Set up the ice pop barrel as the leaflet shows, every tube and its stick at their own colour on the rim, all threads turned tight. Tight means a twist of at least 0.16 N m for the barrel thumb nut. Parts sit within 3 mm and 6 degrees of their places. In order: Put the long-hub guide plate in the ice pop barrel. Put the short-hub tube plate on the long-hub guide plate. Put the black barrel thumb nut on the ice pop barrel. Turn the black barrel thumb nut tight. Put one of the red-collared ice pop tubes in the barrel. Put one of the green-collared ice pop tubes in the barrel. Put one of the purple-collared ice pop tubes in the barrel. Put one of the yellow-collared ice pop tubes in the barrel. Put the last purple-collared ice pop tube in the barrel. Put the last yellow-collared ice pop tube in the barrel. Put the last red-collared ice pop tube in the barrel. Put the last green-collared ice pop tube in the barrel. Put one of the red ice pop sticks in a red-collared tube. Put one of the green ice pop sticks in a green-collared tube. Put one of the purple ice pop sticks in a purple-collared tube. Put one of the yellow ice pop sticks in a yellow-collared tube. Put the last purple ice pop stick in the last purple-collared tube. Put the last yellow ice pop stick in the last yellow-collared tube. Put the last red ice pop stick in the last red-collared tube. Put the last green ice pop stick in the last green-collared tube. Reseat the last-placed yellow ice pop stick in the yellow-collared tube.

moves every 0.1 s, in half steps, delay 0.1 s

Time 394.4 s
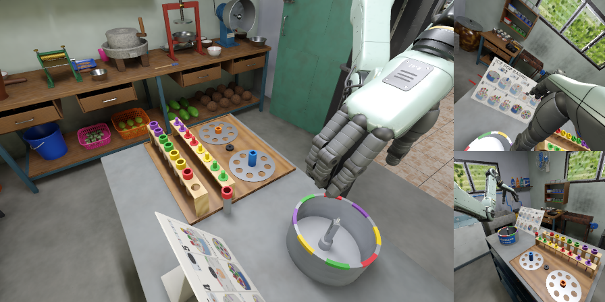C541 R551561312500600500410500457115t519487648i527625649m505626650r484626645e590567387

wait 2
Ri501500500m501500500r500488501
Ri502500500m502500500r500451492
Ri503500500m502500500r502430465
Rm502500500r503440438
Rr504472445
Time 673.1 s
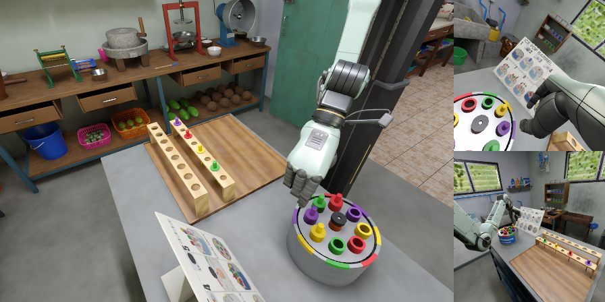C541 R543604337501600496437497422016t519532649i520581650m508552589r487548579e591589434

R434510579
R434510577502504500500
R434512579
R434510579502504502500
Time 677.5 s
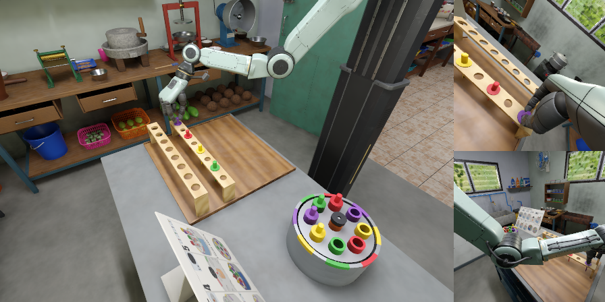C541 R444630459500600500425500434001t519541649i522568650m508553587r487549577e549578473

R500436500t501511497m500500496r500500497
R504412498m500500496r500500497
R513404489m500500496r500501497
R528412476t502510497i502489496r500501497
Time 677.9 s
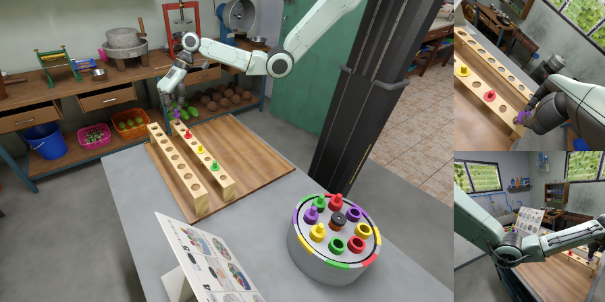C541 R445617459500600500425500434000t519541648i522568651m508553582r487548573e548577473

R549434456500498498500m500500497r500501497
R568454441500496498500m500500497r500501497
R577470432500494498500
R579480430m500501498r500502498
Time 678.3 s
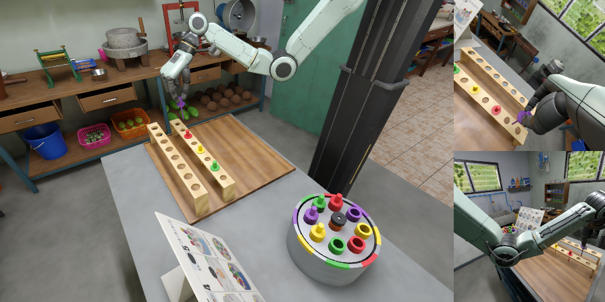C541 R455602450499600500425500433000t519541648i522568650m508553578r487550569e552580470

R581488432500496498500
R581490432500494498500
R581490430
R581492430500496498500
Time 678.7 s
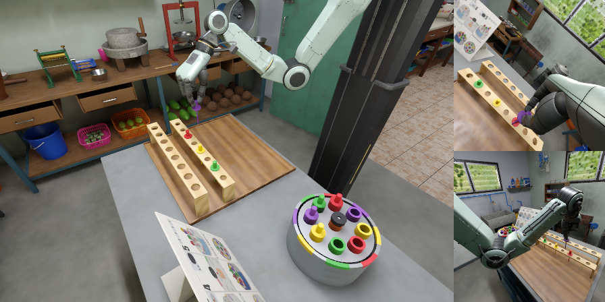C541 R472598435499600501428500431001t519541648i522568650m508554576r487552567e564586464

R581492430500496498500
R579490432498496498500
R579490432498494498500
R579492432
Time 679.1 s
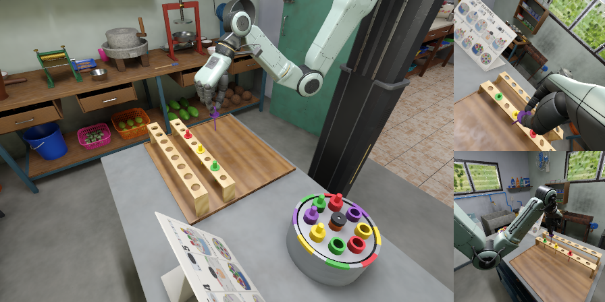C541 R490596419499600500429500429001t519541648i522568650m508554576r487552567e575591459

R581492432500496498500
R581490432500496498500
R579490432500496498500
R579492432500494498500
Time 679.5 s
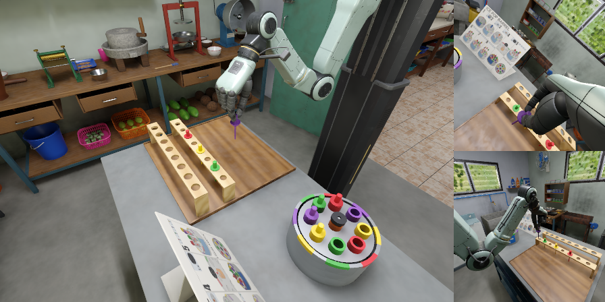C541 R507594404499600501432500427001t519541648i522568650m508554576r487552567e584593456

R579492434
R579490434498496498500
R579490432498496498500
R579490432500496498500
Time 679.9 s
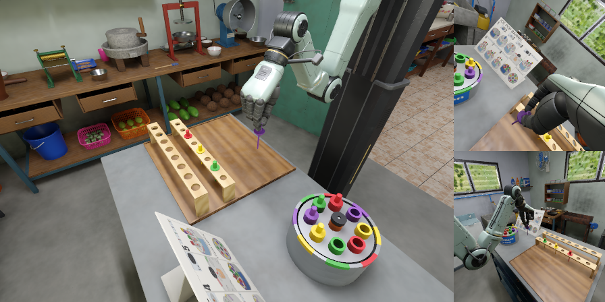C541 R525592388500600500434500425001t519541648i522568650m508554576r487552567e590594453

R579490432500496500500
R577490432498494500500t503510498i501490497
R577490434
R579490434500496498500
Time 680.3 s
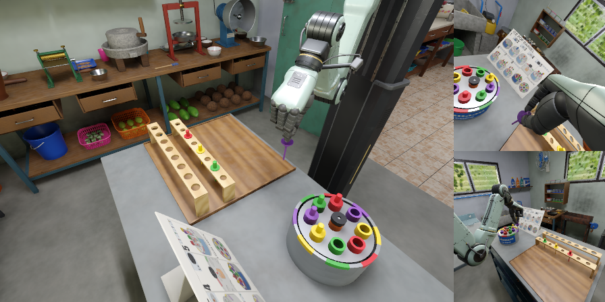C541 R542590373499600500436500423001t519541648i522568650m508554576r487552567e593593448

R579490432500496498500
R579492432498496498500
R579494432498496498500
R579498434500494500500
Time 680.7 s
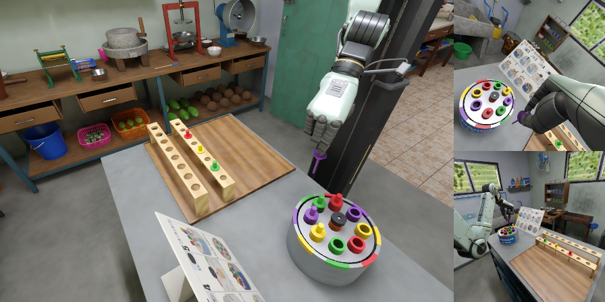C541 R560588357500600500438500421001t520541649i522569651m508554576r487552567e597592440

R577510436
R572526438498496498500
R555542452
R536554469
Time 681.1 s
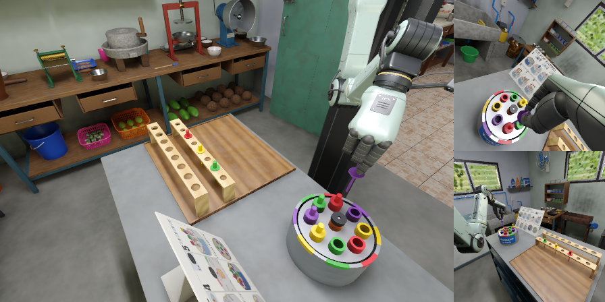C541 R577590343500600501441500419001t520541649i522569651m508554576r487552567e601590433

R517546487
R504528498
R498512502
hold
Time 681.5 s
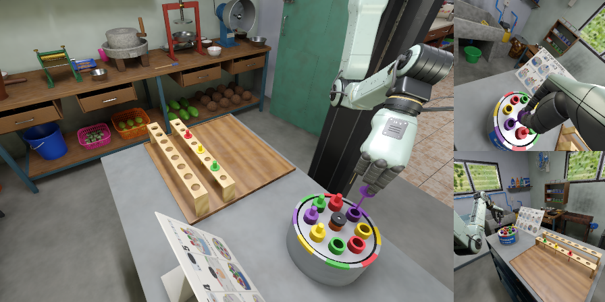C541 R582599338500600500441500419001t520541649i522569651m508554576r487552567e604591435

hold
hold
R500512498t501510497
R500526496
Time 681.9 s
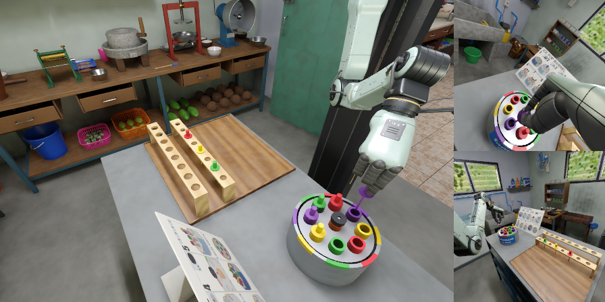C541 R582600338500600500441500419001t520541649i522569651m508554576r487552567e604591436

R500548496498500502500
R500564498
R500562502
R500550502
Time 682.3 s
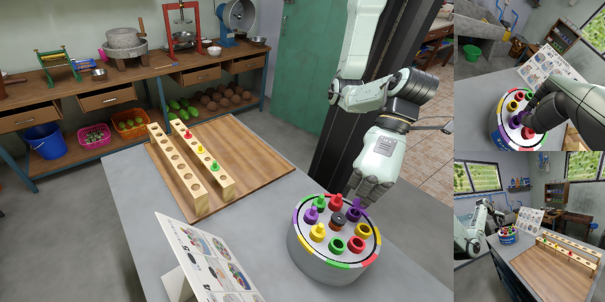C541 R582611337499600500441499419001t520541649i521569651m508554576r487552567e604593441

R500536502
R500524500
R500512500
hold
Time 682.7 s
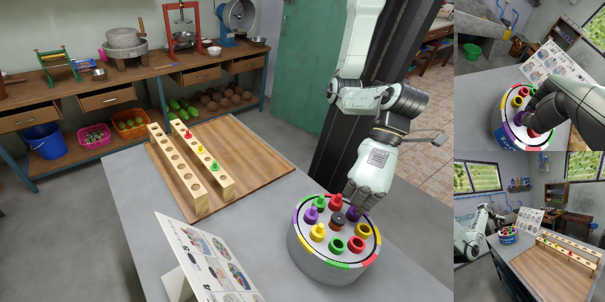C541 R582619337499600499441499419001t520541649i522569651m508554576r487552567e605594444

hold
R500502500500502500500t500507498i501492497
R500502500500504500500t500502499i500497499
Rt500499500i500501500
hold
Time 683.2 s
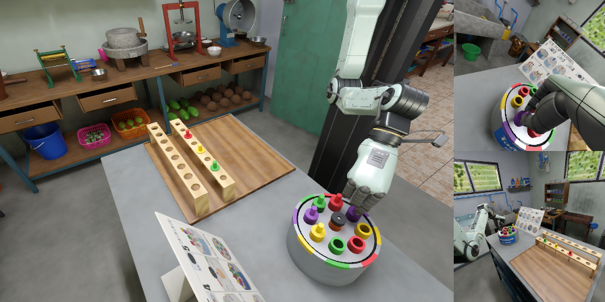C541 R582619338499600499440499420001t520541649i521569650m508554576r487552567e605594445

Ri500501500
Rt500499500i500501500
Rt500497500i499503500
Rt500493500i499508500m500499503r500499503
R500494500t500491500i499510499m500499504r500499506
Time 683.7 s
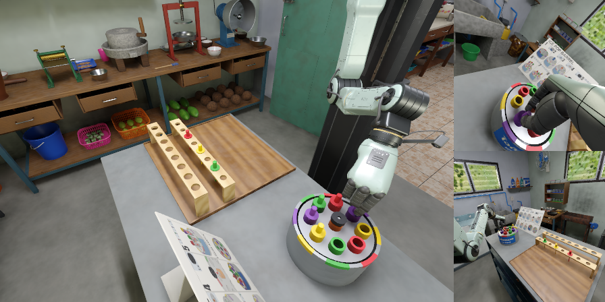C541 R582619338499600499440499420005t520539649i521571651m508554576r487552567e605594445

R500480500t500494500m500499509r500499506
R496460502t500498500m500500506r500499507
R487436509m500501505r500499506
R471426518m500500503r500498505
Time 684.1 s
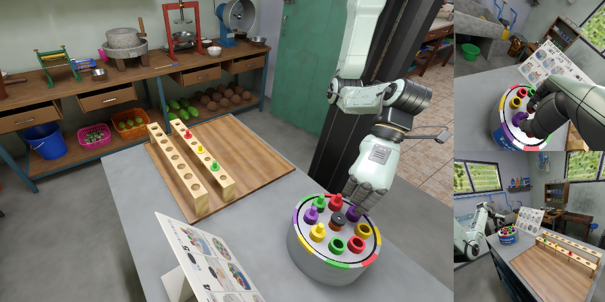C541 R582614338499600499440499420016t520531649i520581650m508553584r487550574e605593443

R443450538502502498500m500500503
R420484554
R410504561m500500502r500500501
R408510563500502500500m500500502
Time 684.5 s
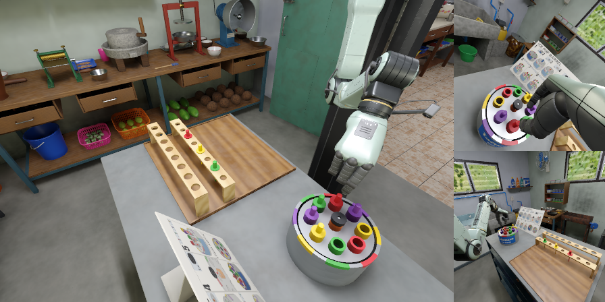C541 R570604346500600499439499420016t520532649i520581650m508553587r487548579e601593444

R408512563i500499500
R410512561502504502500
R412512561502504502500
R410512559
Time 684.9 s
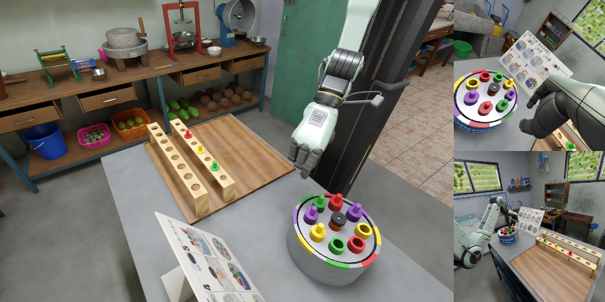C541 R550606360500600499438500421016t520532649i520581650m508553589r487548580e599595451

R410512561500502502500
R410512563
R410512561500504500500
R410512561
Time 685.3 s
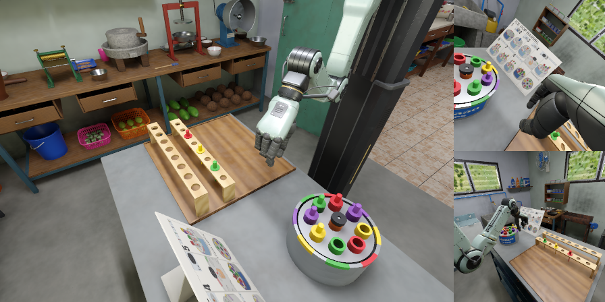C541 R530609374500600499437499422016t520532649i520581650m508553589r487548580e596595455

R410512561502502502500
R410512559502502502500
R410510561500504502500
R410510561
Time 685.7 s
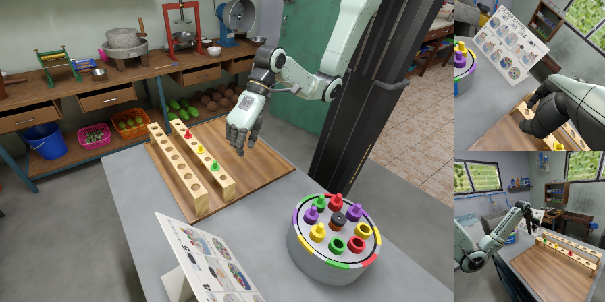C541 R510612388501600500436500423016t520532649i520581650m508553589r487548580e590594456

R410512561502502502500
R412512561
R412512561502504500500
R414516559
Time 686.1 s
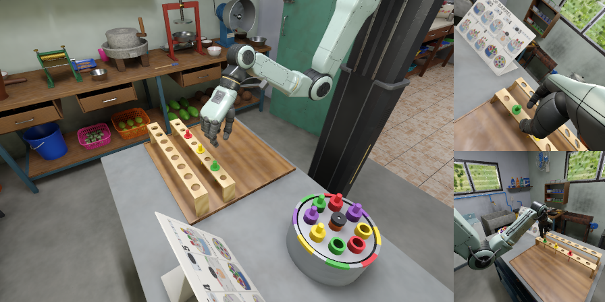C541 R491614402500600500435500424016t520532649i520581650m508553589r487548580e580592456

R428530550500502502500
R447540536
R471536518500502502500
R492524505
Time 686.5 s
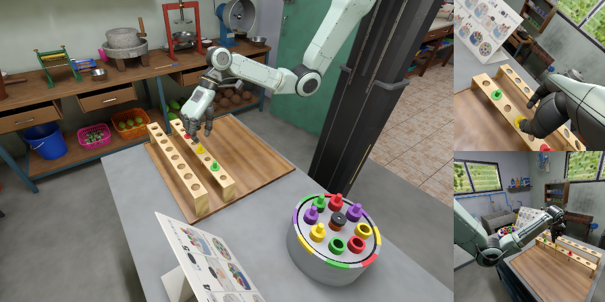C541 R474621413501600500434501425016t520532649i520581650m508553589r487548580e570589458

R502512500
hold
hold
R502502498i500501500
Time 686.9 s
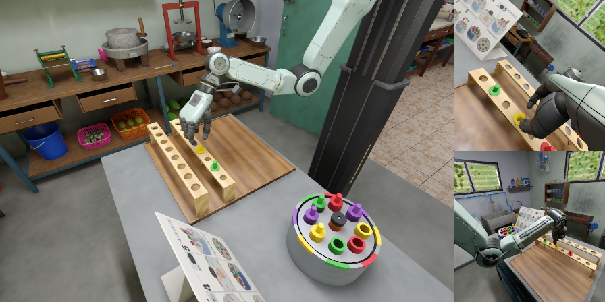C541 R473624414500600500433500426016t520532649i520581650m508553589r487548580e570589458

R502514498t500504500i500498500
R502526498t500505500i500496500
R502526498t500505500
R502520500t500504500i500496500
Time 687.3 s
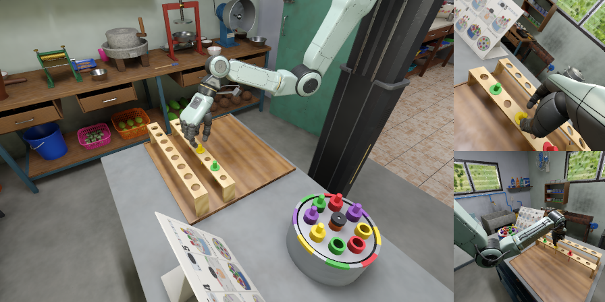C541 R474627414500600500433500426012t520535649i521579650m508553589r487548580e571589458

R500512500t499504500i500496500
R500508500t499504500i500496500
R500504500t500504500i501496500
Rt500505500i500496500
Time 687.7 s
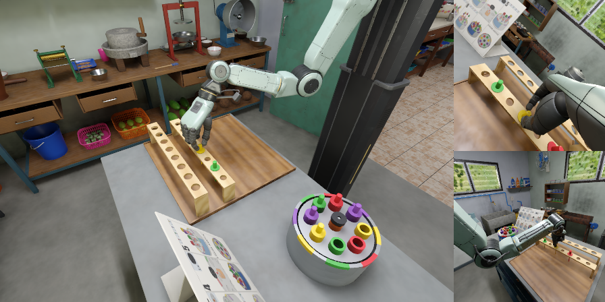C541 R474630413500600500433500426005t519540649i521574650m508553589r487548580e572590459

Rt500505500i500496500
Rt500501500i499500500
R500498500t501503499i501497499r500500499
R500484500t501507497i501493497m500500496r500500496
